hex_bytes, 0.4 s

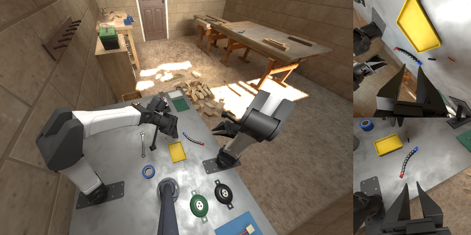R 207 556 351, -67 74 6, -2 -9 100, 22. L -11 561 326, 70 71 10, -62 52 58, 32. Camera 640, 0 77 63, 100 0 0

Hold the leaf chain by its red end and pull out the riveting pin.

82271A87E9447E568BB4A73B605A5695F981E47916
